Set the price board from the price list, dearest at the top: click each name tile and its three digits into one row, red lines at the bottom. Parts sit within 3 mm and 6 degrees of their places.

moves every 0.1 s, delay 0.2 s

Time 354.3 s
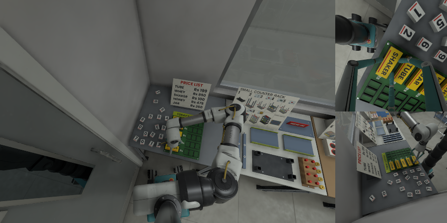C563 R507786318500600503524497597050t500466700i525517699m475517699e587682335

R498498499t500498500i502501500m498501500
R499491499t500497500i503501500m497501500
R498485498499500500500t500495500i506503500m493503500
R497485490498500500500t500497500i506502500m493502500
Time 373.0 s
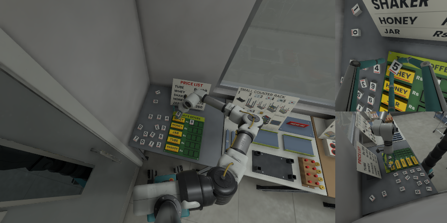C563 R522778384472594518580533450045t500472700i525515700m475516700e609684318

R561499469500483500500m504498500
R559500471499484500500i497498499
R552501474500486500500m504498499
R544504478500488500500
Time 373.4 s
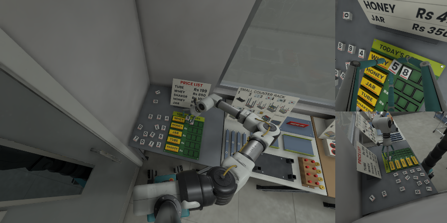C563 R541778375469594512588533465044t500472700i525514700m475514700e622681305

R531507484500490500500i496499499
R520509489500493499500i496500499
R510508494
R504506496i496500499
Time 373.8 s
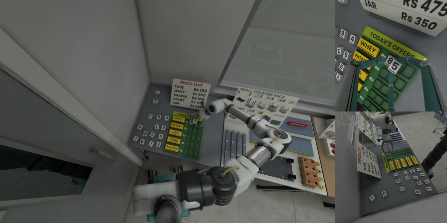C563 R552780369468594509591533476043t500472700i525513700m475513699e627679297

Ri495500499m504500500
hold
R499500499
Rm505500499
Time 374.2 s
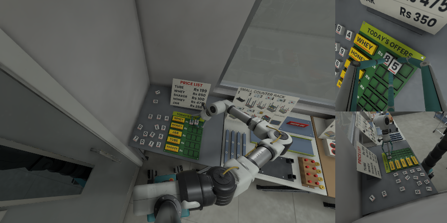C563 R554782368469595508592533477044t500472700i525514699m475514700e627679297

hold
hold
R499502499500499500500
R498506499i495499499
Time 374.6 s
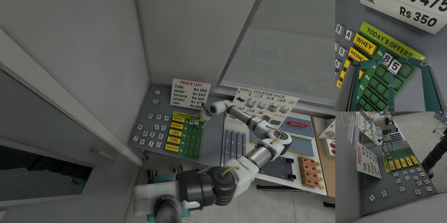C563 R554782368469595508592532477044t500472700i525514699m475514700e627680297

R498509498m505500499
R499510499t500497500i497501500m503501499
R499508499t500493500i501503500m499503499
R499505499i502504500m498503499
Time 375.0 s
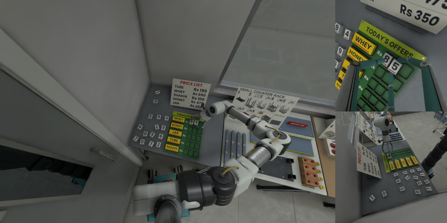C563 R554784368469595508592532478044t500472700i525514700m475515700e626681297

Ri503503499m498503499
R499498498m497502500
R497490499499500496500i503500500m497500501
R495483498498500492500
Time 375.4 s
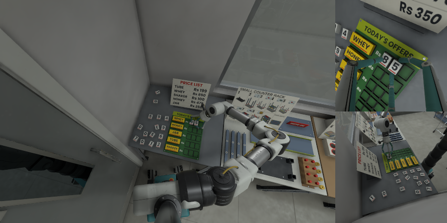C563 R554786368468595508592533478054t500465700i528518699m473518699e626681298

R491484490497500488500
R488490482496500486500e492492516
R488497479496500485500
R490502483497500486500
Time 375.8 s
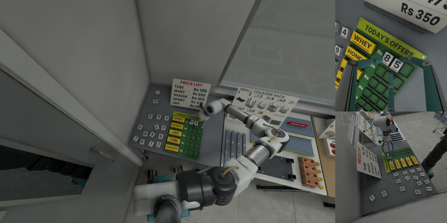C563 R552782366478597505595523477056t500465700i529518699m470517700e624680301

R493509490498500490500
R496515494
R499518497499500497500
R499522497
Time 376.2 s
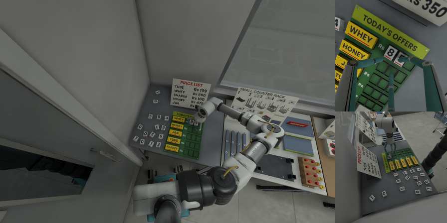C563 R551784362490599503597511477056t500465700i529518698m470517700e621680306

R499522497i502500503
Ri503501505
Ri505501507
Ri507501508
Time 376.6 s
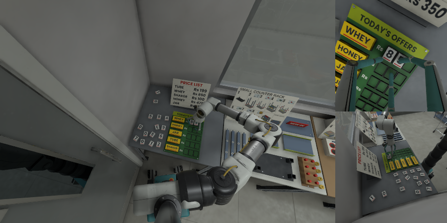C563 R551786364493600505597508477054t500465700i526517694m470517700e620681309

R499517494i508501509
Ri509502510
R499516494i510502510
R499509494i511502510
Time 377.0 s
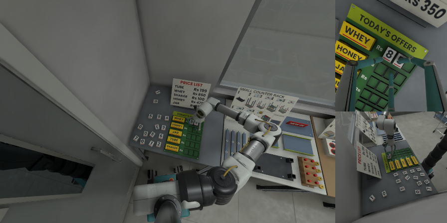C563 R552786365494600506597508477053t500465700i526516695m470517700e620681310

R498500495
R495492498496502504500
R490486504497505505500
R479485515499511507500
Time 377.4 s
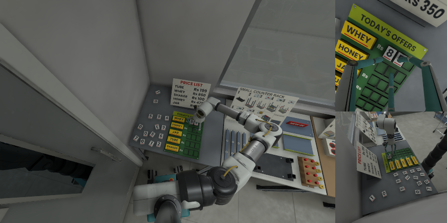C563 R551784363493600504597508476055t500465700i529517702m470517700e621680309

R468485525500516508500i505501500
R458488532502521508500i496500496
R451492536503523508500i494499495
R448495539504525508500i495499496
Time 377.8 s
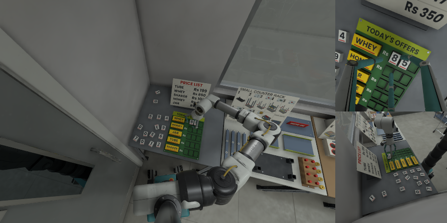C563 R542780369487599505591514462059t500465700i535518704m470517700e617681311

R446497539505525508500e470510527
R446498539506525507500
R446498539507525507500
R446498539507526506500
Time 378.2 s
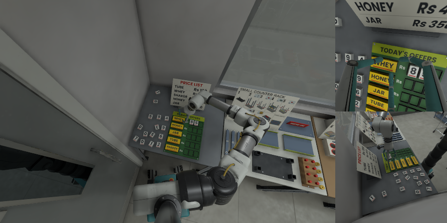C563 R526779382481597514577524440056t500465700i530517700m470517700e607684320

R446498538507526506500
R446498538507526505500
R446498538508525505500
R445498538509525504500
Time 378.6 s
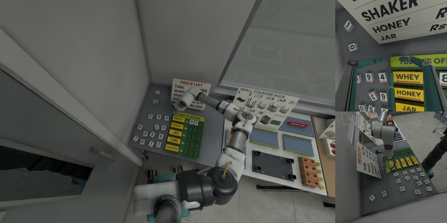C563 R509778395481595526555532423056t500465700i530517700m470517700e595687328

R445498538509526504500
R444498537509526503500
R444499537509526503500
R445499536510525502500
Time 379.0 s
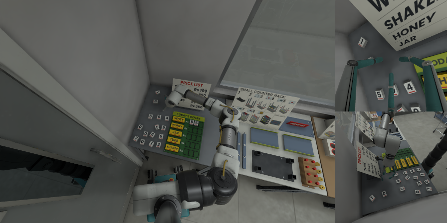C563 R493778408485591538531541414056t500465700i530517700m470517700e577690336

R447500534510524502500
R453504529509521501500
R461508524507518500500
R473512516505514500500
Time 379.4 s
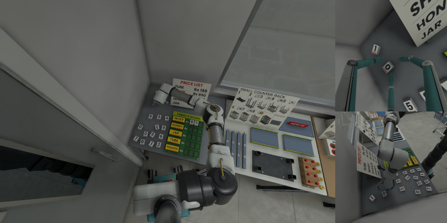C563 R477778420495587549507550414056t500465700i530517700m470517700e555693340

R484512509504510500500
R492510503503506500500
R497507500
R498504499
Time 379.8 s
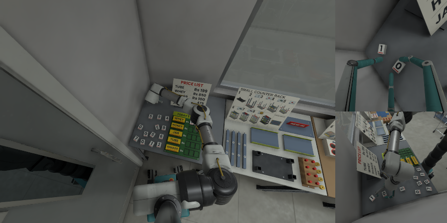C563 R472782425502585553496553416056t500465700i530517700m470517700e543694340

hold
hold
hold
R500501497500501500500
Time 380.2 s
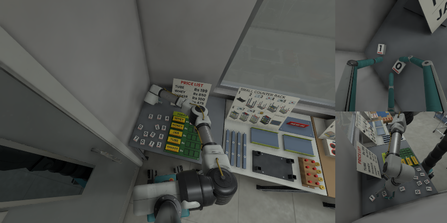C563 R471783425502584554496554416056t500465700i530517700m470517700e542695339

R501503496500502500500
R500506496
R500507497
R499508498
R499508498
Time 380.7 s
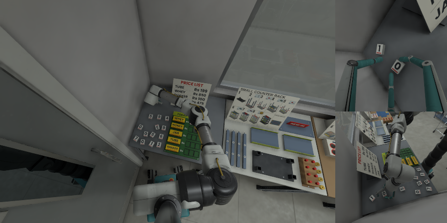C563 R472785424503584554494554416056t500465700i530517700m470517700e541696339

R499506499
R500504499t500503500i497499500m503498500
R500502498t500505500i495497500m505497500
R499500497t500505500
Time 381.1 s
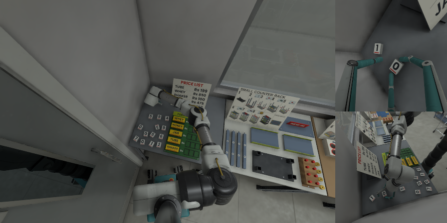C563 R472787424503584554494554416056t500465700i530517700m470517700e540697339

R499498497t500506498i493496498m507496498
R499495497t500518494i477487492m523487492
R500489498t500528490i464480485m536479485
R501483498501499499500t500521493i467484487m533484487
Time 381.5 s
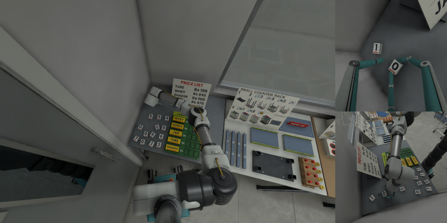C563 R472788424503584554494554416042t500473698i525513699m475513699e541697338

R507475495501495500500t500484506i502508502m498508502
R516470490500490500500t500474509i503510503m496510503
R532472481500484500500t500474508i503511503m496511503e566484502
R546479472500479500500t500494501i500508501m500508501
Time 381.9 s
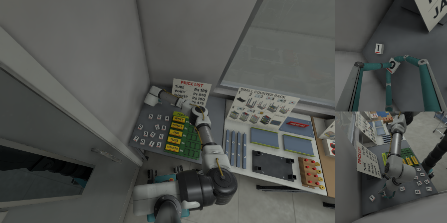C563 R473783423502584555497555416033t500483697i525508699m475508699e547694340

R555488466500477500500t500502500i498503500m502503500
R559494463499476500500t500505499i498499499m502499499
R560497462499476500500
R560499462499476500500
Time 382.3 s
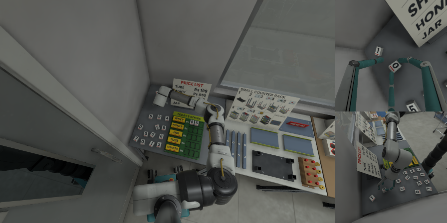C563 R486777416490583554514555418047t500470700i525517700m475517700e573690337

R560499462500475500500m501499500
R560499462500475500500e572481461
R560499463500475500500e567480458
R560498464500476500500
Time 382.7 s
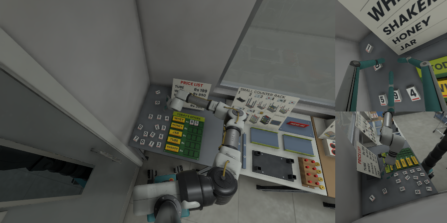C563 R503777404477584549536555424043t500472700i524514699m476514700e598687327

R560498464499476500500
R560498463499476500500
R560498463500475500500
R560498464500475501500
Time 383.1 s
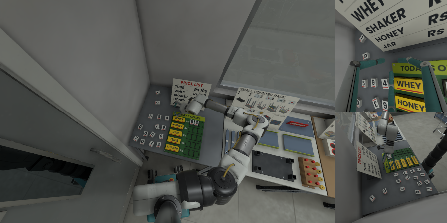C563 R522776392465584541555554436043t500472700i524514699m476514700e616680313

R560498465501475501500
R560498465500475501500
R558498466501476501500
R555499467501476501500
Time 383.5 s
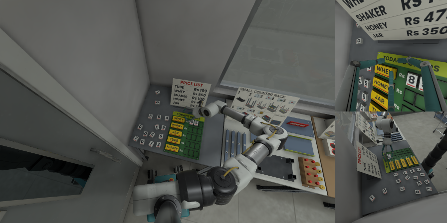C563 R540777380455584530569554452043t500472700i524514699m476514700e628678296

R548501470501479501500
R541503474501482500500
R528506481500486500500
R518509487500490500500
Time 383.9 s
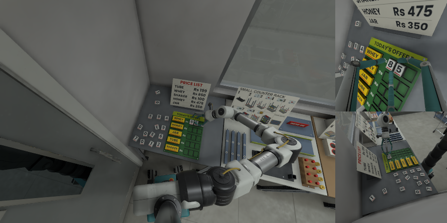C563 R557777370449584519578555470043t500472700i524514699m476514700e633676286

R509508493500494500500
R504506496
R500503498
hold
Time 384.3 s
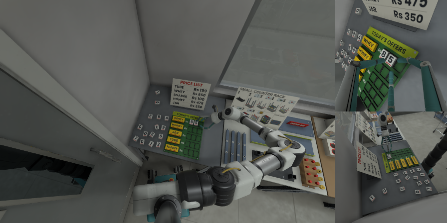C563 R563780366447584514581555479043t500472700i524514699m476514700e633676284

hold
R499499499
hold
hold
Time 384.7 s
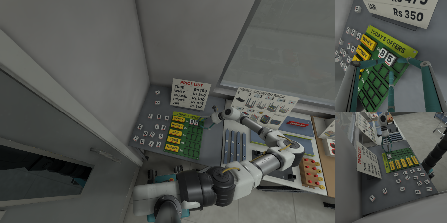C563 R563781366447584513581555480043t500472700i524514699m476514700e633676284

R498495500500501500500t500495500i505502500m495503500
R496493501500502500500t500493500i506503500m494503500
R489490505500505499500m495503500
R481491509500508499500t500498500i502501500
R469492516500512499500
R460494522499516499500
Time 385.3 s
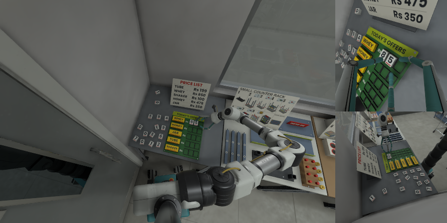C563 R561779367448584516581554476056t500465700i530517700m470517700e633676285

R450496527499520498500e484504533
R445497531499523498500
R440497533499524498500
R439498534499525498500
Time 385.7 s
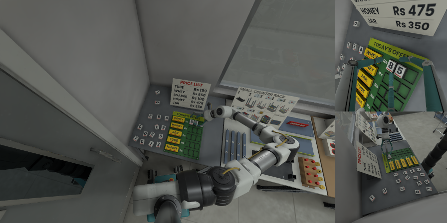C563 R547778376453585524575553460056t500466700i530517700m470517700e629677294

R439498534499525498500
R439498535499526498500
R439497535499526498500
R439497536499526498500
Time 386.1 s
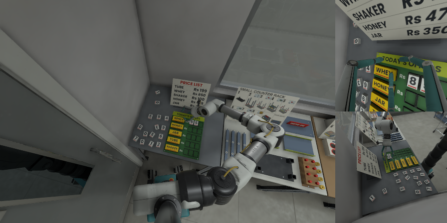C563 R529778387463586534563550441056t500466700i530517700m470517700e618679310

R440497536499526498500
R440497535499526498500
R439498535499526498500e432509543
R439498534499526499500
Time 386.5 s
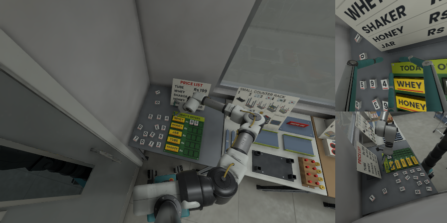C563 R512778399474588541546548425056t500466700i530517700m470517700e601683325

R439498535499525499500
R440498534499525499500
R441499533499525499500
R443500531499524499500
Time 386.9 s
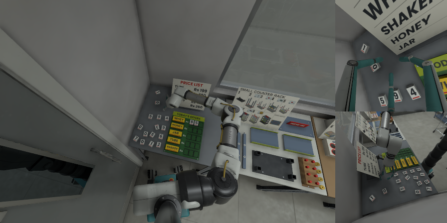C563 R494778411487589544524546415056t500466700i530517700m470517700e577686337

R450504527499521499500
R459508522499518500500
R472512514499514500500
R483512508500510500500
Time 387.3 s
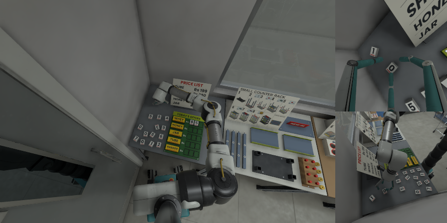C563 R478780421500590544501544410056t500466700i530517700m470517700e552688342

R492511503
R497507501
R499504500
hold
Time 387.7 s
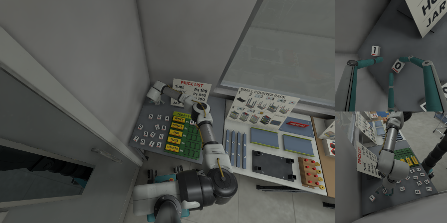C563 R476784422503590543496544410056t500466700i530517700m470517700e544690341

hold
R499499499500500500500
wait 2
R499499496
R499500495500501500500
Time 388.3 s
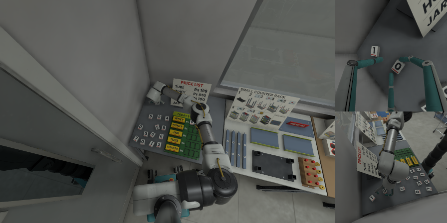C563 R476784423502590544495544410056t500466700i530517700m470517700e543690341

R499503495
R499506497
R499508498
R499508498
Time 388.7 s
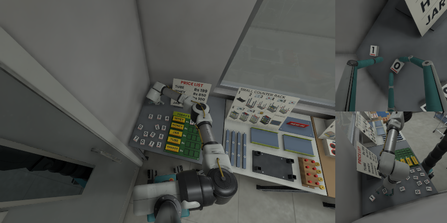C563 R476785422503590543495544410056t500466700i530517700m470517700e543691341

R499506498
R499504498t500503500i498499500m503498500
R499502498t500505500i496498500m505497500
R500500497t500505500i496498500
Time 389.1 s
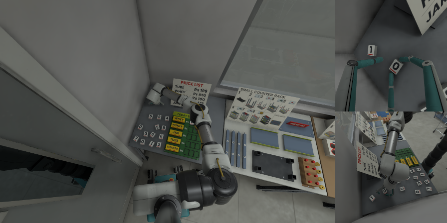C563 R475788421503590543495544410055t500466700i530517700m471517700e542692340

R500498497t500501500i499500500m501500500
R500495497t500511497i486492496m514492496
R499489498t500522493i473484490m527484490
R500482498500499500500t500527491i465480486m535480486
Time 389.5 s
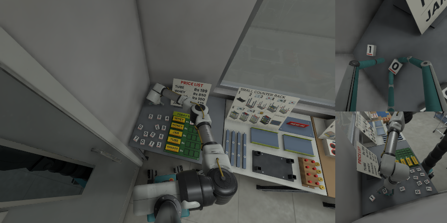C563 R476788421503590543494544410043t500473699i525514699m476514699e542692340

R508474494500494500500t500490503i500505501m499506501
R518469488500488500500t500481506i501508502m497510502
R535473480501482500500t500480506i501509503m497511502
R549481471500477500500t500495501i499506501m500507501
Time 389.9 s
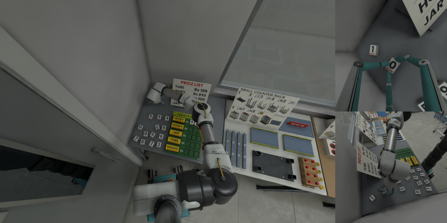C563 R479780419500590544501544410043t500473699i526513699m474513699e549689342

R558489465500475500500e589488485
R562494462499474500500t500502500i498500500m502500500
R563497460499473500500t500501500i498497499m502497499
R563498460499473500500m502496499
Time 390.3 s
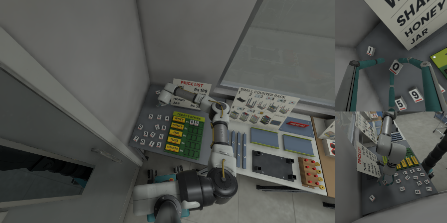C563 R493777411490590543522544413048t500471700i525517700m474518700e575685338

R563499460499473500500i498497499
R562499460500473500500m503498499
R562498461500473500500
R563498461500473500500
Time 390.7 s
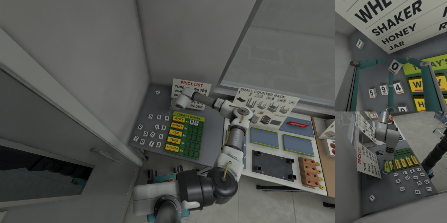C563 R512777398478590538546544423044t500472700i525514700m474514700e600682327

R563498461500473500500i497500500m503499500
R563499461500473500500i497500499
R563499462500473501500m503499500
R563499462499473501500
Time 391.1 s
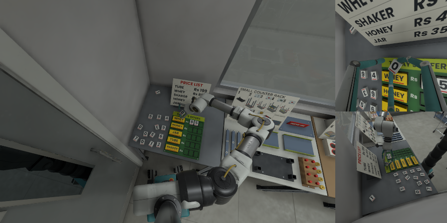C563 R531777386468590530567544440044t500472700i525514700m475514700e618679311

R561498463500473501500i497500500m504499500
R559499464500474500500i496500500
R552501468500477500500m504499499
R544503473500480500500m504500499
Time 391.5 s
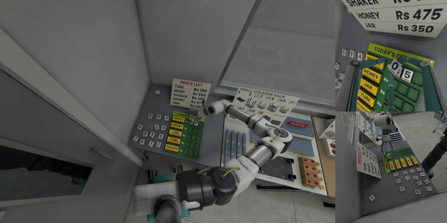C563 R550777374461590519581544460044t500472700i525514700m475513700e629676295

R531507480500485500500
R520509487500489500500i495499499m504500499
R509508493
R504506496e500499500
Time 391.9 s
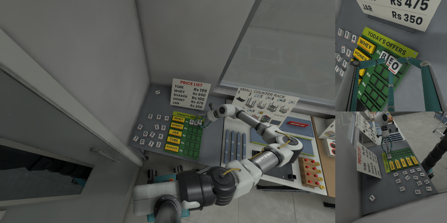C563 R561779367458590512586544476044t500472700i525514700m475514700e632675288

R500503498
Ri495499499
hold
Ri494499499
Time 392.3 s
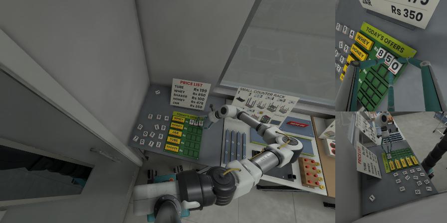C563 R563781366457590510587544478044t500472700i525514700m475514700e632675288

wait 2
R499502499
R499506499m505500498
R499510499
R499511499t500497500i497501499m503501499
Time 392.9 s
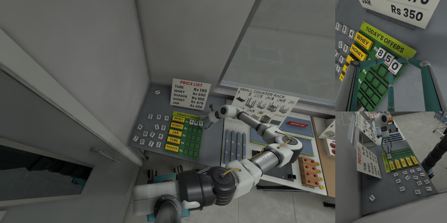C563 R563782366457590510587544478044t500472700i524514700m475514700e632675289

R499508499t500494500i501503499m499504499
R499505499t500494500i502503499m498504500
R499501498i502503499m497503500
R499497498500499499500m497501501
